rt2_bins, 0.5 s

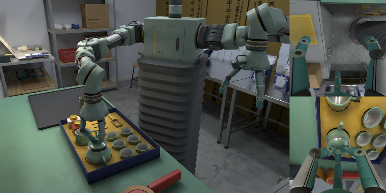R 619 -51 1006, 0 1 -100, -60 80 0, 12, tips 0 -13 146, 12 8 146, -13 9 146. L 376 405 1180, 0 0 -100, 0 -100 0, 142, tips 0 82 147, 71 -41 147, -71 -41 147. Base. Camera 1157 428 1456, -82 -43 -38, -47 88 0

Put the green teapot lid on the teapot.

0 128 128 123 128 128 128 231 128 119 131 137 132 132 118 134 133 128 128 128 128 128 128 0 128 128 128 128 128 128 128 128 128 128 128 128
